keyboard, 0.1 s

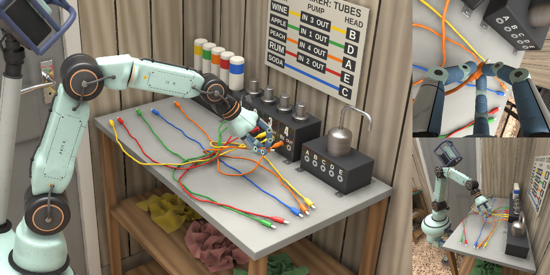R 180 864 1536, 63 77 10, 51 -31 -80, 10, tips 0 -16 146, 8 5 144, -12 7 146. Base. Camera 975, 1 48 88, 100 -1 0

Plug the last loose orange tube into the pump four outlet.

> d4 f5 w10 q4 x10
